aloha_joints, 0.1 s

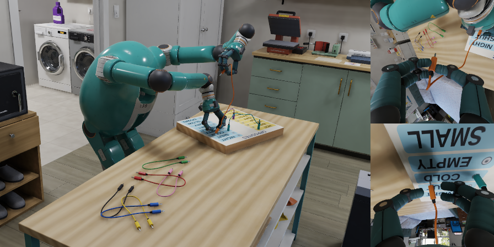R joints 113 40 -83 101 67 -88 17, 554 -40 70, 41 -15 -90, 35 94 0, 29, tips 0 -24 130, 12 23 131, -12 22 130. L joints 115 41 -44 66 114 -85 -54, 572 -47 350, -7 -73 -68, 32 63 -71, 3, tips 0 13 130, 12 -9 131, -12 -4 129. Torso joints 396. Base. Camera 1202 -1532 705, -45 82 -35, 87 50 6
[2.004, 0.720, -0.762, 1.150, 1.988, -1.487, -0.934, 0.02, 0.000, 0.013, 0.130, 0.012, -0.009, 0.131, -0.012, -0.004, 0.129, 1.966, 0.703, -1.450, 1.754, 1.164, -1.542, 0.302, 0.23, 0.000, -0.024, 0.130, 0.012, 0.023, 0.131, -0.012, 0.022, 0.130, 0.396, 0.000, 0.000, 0.000]

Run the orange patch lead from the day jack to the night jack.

[2.011, 0.716, -0.761, 1.143, 1.988, -1.490, -0.932, 0.00, 0.000, 0.010, 0.128, 0.012, -0.001, 0.126, -0.012, -0.004, 0.129, 1.958, 0.712, -1.411, 1.709, 1.257, -1.533, 0.234, 0.23, 0.000, -0.024, 0.129, 0.012, 0.023, 0.131, -0.012, 0.023, 0.130, 0.396, 0.000, 0.000, 0.000]
